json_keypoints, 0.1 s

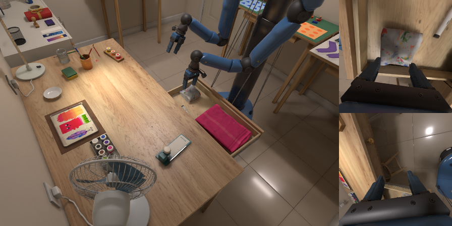R 418 -331 841, 46 1 -89, -89 -1 -46, 64. L 438 -92 715, 10 0 -99, 99 1 10, 78. Base. Camera 1207 647 1656, -41 -50 -76, -81 59 5
{"right": {"points": [362.3, -332.5, 947.0, 454.9, -330.9, 860.0, 380.8, -332.1, 821.3]}, "left": {"points": [426.0, -92.8, 834.0, 487.0, -92.1, 719.6, 389.3, -92.8, 709.7]}, "base": [0.0, 0.0, 0.000]}

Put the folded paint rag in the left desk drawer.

{"right": {"points": [362.5, -332.3, 947.0, 455.0, -330.7, 860.0, 380.9, -331.9, 821.3]}, "left": {"points": [437.8, -98.3, 821.3, 492.9, -97.6, 703.9, 394.8, -98.3, 698.9]}, "base": [0.1, -0.3, 0.000]}
